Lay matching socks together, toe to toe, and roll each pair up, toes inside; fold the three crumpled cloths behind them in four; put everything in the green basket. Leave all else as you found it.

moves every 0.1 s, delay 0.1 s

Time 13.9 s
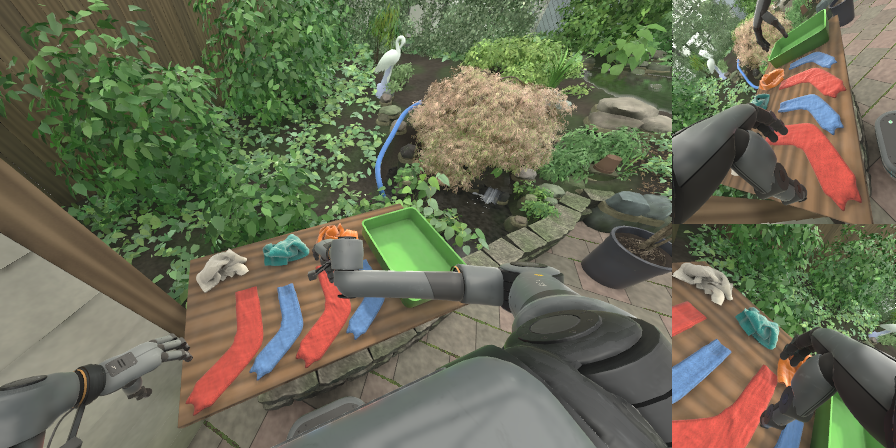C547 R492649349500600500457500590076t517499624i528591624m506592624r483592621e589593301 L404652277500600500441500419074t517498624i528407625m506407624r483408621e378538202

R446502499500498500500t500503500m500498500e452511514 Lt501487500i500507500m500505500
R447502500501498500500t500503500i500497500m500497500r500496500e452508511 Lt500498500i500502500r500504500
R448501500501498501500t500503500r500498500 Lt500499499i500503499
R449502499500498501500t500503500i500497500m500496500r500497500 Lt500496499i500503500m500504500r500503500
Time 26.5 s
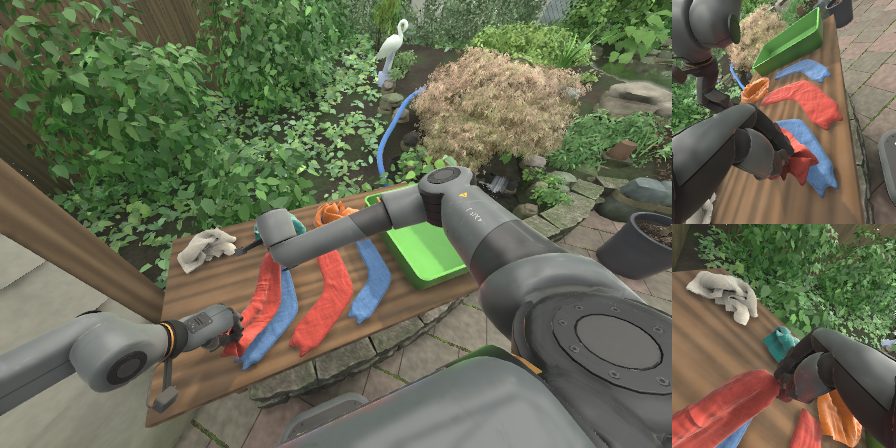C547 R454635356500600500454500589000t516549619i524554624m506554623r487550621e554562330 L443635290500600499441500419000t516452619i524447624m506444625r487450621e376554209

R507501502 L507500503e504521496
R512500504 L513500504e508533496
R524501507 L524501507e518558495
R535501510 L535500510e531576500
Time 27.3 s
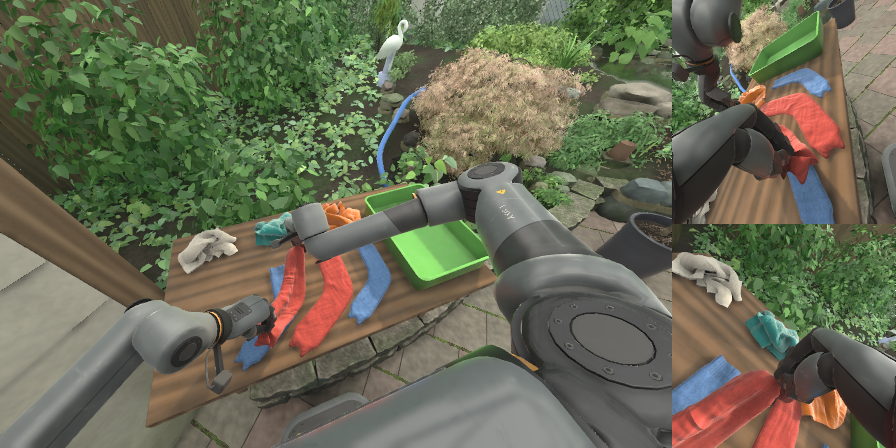C547 R475635362500600500454500589000t516549619i524554624m506554623r487550621e572558327 L463635296500600500442500419000t516452619i524447624m506444625r487450621e394596208

R539501511 L540501511e542534518
R537501510 L538500510e541527516
R534501509 L534501509e543523510
R530501508 L530501508e543519505
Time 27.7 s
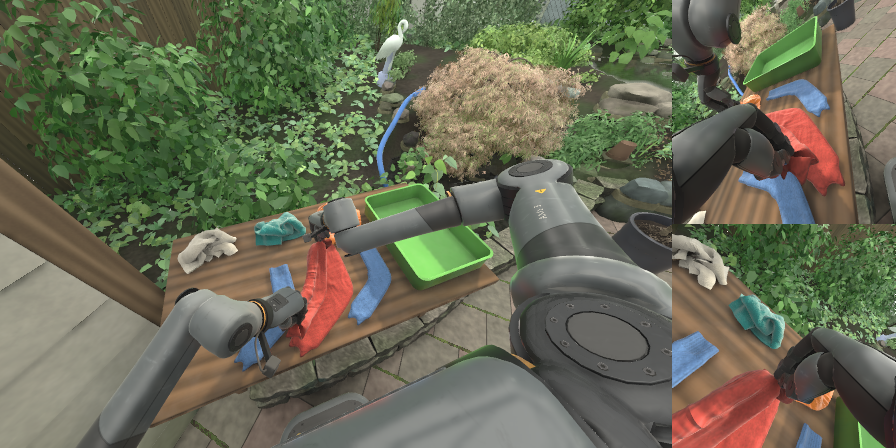C547 R492636367500600500454500589000t516549619i524554624m506554623r487550621e585554323 L480636301500600500442500419000t516452619i524447624m506444625r487450621e413612216

R524501507 L525501506e538515503
R517500505 L518500504e528509502
R509500502 L509500502e514504501
R502500501
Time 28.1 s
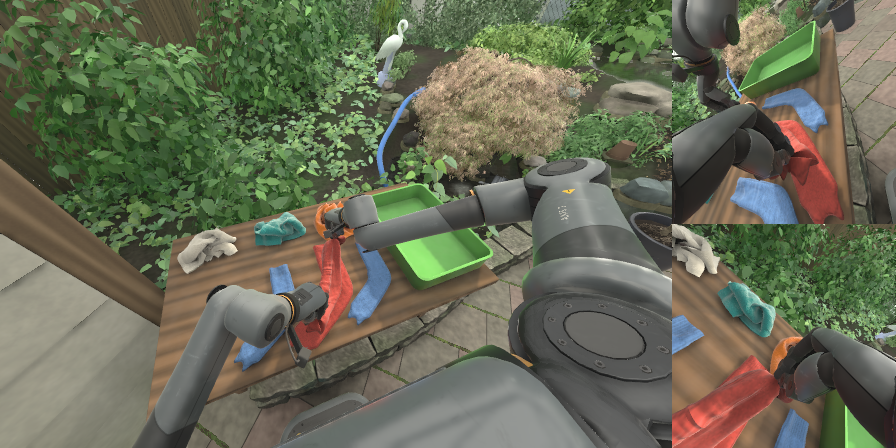C547 R503636370500600500454500589000t516549619i524554624m506554623r487550621e592551319 L491636304500600500442500419000t516452619i524447624m506444625r487450621e429618217

L499500500
hold
hold
hold
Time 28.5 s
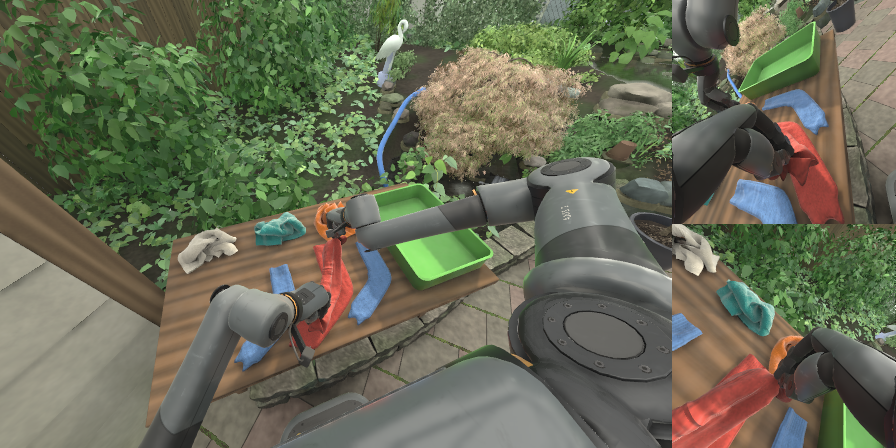C547 R503636370500600500454500589000t516549619i524554624m506554623r487550621e593551319 L492636304500600500442500419000t516452619i524447624m506444625r487450621e430618217

hold
hold
hold
hold
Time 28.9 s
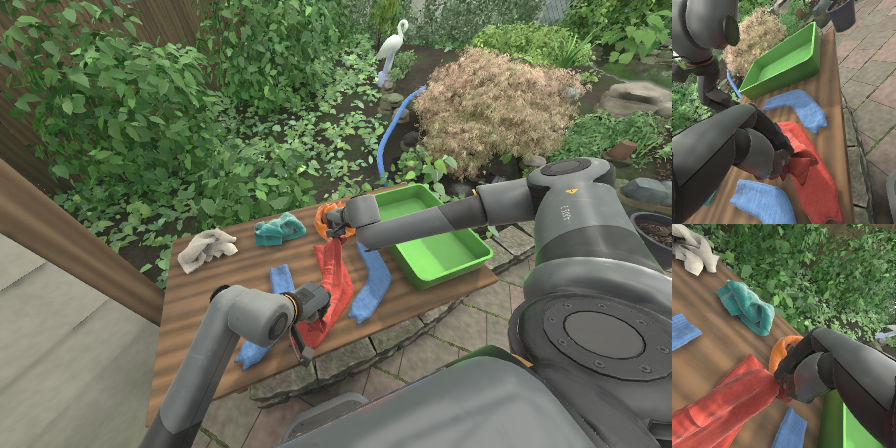C547 R503636370500600500454500589000t516549619i524554624m506554623r487550621e592551319 L492636304500600500442500419000t516452619i524447624m506444625r487450621e430618217

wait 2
R500501500 L500501500
R501505500 L500505500
R501510500 L501510500
R502515501 L501515500
R502517501 L501518500
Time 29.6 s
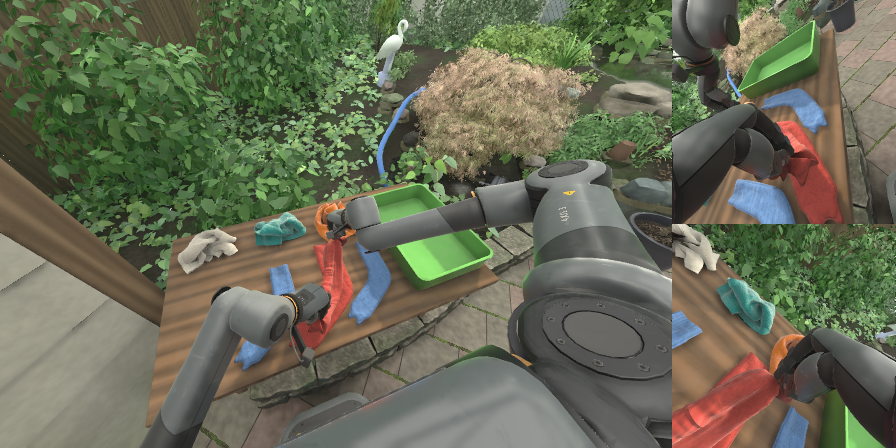C547 R504639370500600500454500589000t516549619i524554624m506554623r487550621e592552319 L492638304500600500441500419000t516452619i524447624m506444625r487450621e430618217

R502519501 L501519500
R501520501 L501519501
R501519501 L501519501
R500517501 L501518500
